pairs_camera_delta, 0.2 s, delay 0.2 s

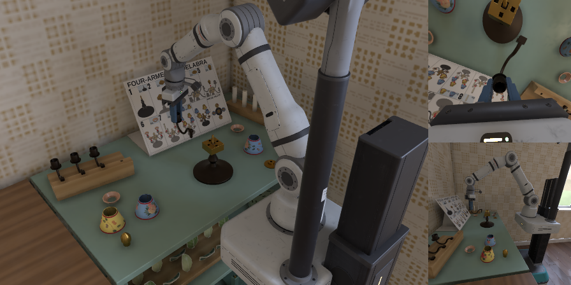R -137 -95 1450, -1 82 57, -41 52 -75, 28. Base. Camera 928, -1 -83 -56

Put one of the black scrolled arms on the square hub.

position x=+62 y=+2 z=+6 rotation rx=-0.2 ry=-0.5 rz=-0.9 grip=-28 | base forward=+0 left=+0 turn_left=+0.0
